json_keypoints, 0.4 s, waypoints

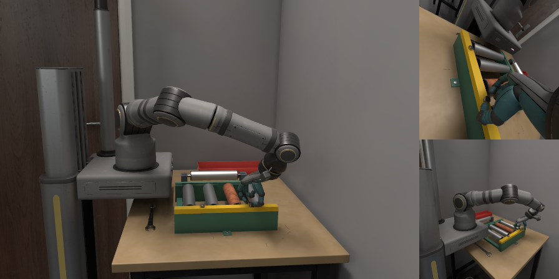R 408 -192 77, 0 0 -100, -61 79 0, 15, tips 14 20 91, 14 59 92, 6 37 63. Base. Camera 207 -1098 465, 9 97 -21, 100 -9 1
{"arm": {"points": [407.3, -191.7, 197.3, 418.2, -205.7, 77.3, 397.0, -178.3, 77.2], "thumb": [14.3, 20.4, 90.6], "index": [14.2, 58.7, 91.7], "middle": [5.6, 36.7, 62.6]}, "base": [0.0, 0.0, 0.000]}

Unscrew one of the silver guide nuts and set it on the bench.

{"arm": {"points": [408.6, -192.1, 197.7, 418.1, -206.6, 77.6, 398.3, -177.0, 77.7], "thumb": [14.4, 20.4, 90.6], "index": [14.6, 58.3, 91.3], "middle": [5.6, 36.7, 62.7]}, "base": [0.1, 0.0, 0.000]}
